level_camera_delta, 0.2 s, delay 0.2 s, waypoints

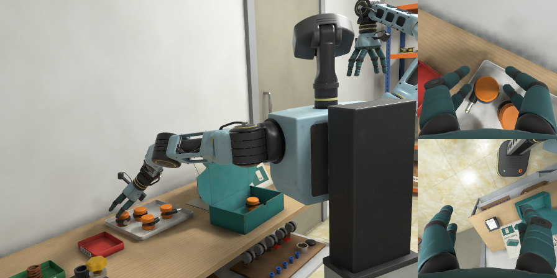R 571 67 1326, 0 100 0, -93 0 -38, 112, tips 19 -66 131, 19 66 131, -19 66 131, -19 -66 131. L -397 532 1346, -69 71 16, 23 0 97, 59, tips 19 38 131, 19 -37 131, -19 -37 131, -19 37 131. Base. Camera 607, -2 20 98, 100 7 0

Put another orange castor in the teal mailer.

R500500500500500500500 L500511500499500499500t500500500i500500500m500501500r500500500 B500500500
